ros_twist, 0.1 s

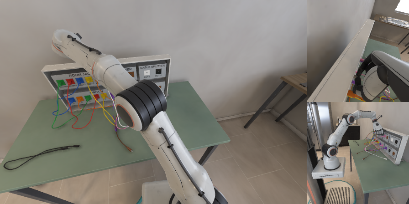R 675 361 228, 35 24 -91, 13 -97 -21, 0, tips 23 54 154, 26 78 157, 9 64 89, -15 62 79, -31 59 72. Base. Camera 23 150 660, 71 -7 -70, -10 -100 0

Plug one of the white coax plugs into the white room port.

twist: {linear: {x: -0.005, y: -0.003, z: -0.017}, angular: {x: 0.00, y: 0.00, z: 0.00}}
gripper: {position: 0.000}
thumb: {thumb_x: 0.000, thumb_y: 0.000, thumb_z: 0.000}
index: {index_x: 0.000, index_y: 0.000, index_z: 0.000}
middle: {middle_x: 0.000, middle_y: 0.000, middle_z: 0.000}
ring: {ring_x: 0.000, ring_y: 0.000, ring_z: 0.000}
little: {little_x: 0.000, little_y: 0.000, little_z: 0.000}
cmd_vel: {linear: {x: 0.000, y: 0.000}, angular: {z: 0.00}}
